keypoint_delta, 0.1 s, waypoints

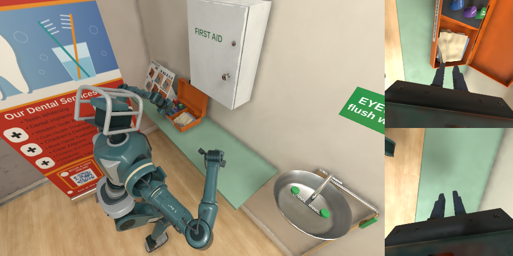R 110 812 563, 19 88 43, 36 -47 80, 20. L -164 780 980, 43 85 31, 68 -53 50, 20. Base. Camera 935, -3 69 73, 100 4 0

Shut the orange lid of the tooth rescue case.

R499501500502499500502498500 L501496505500499500500499500 B500500500
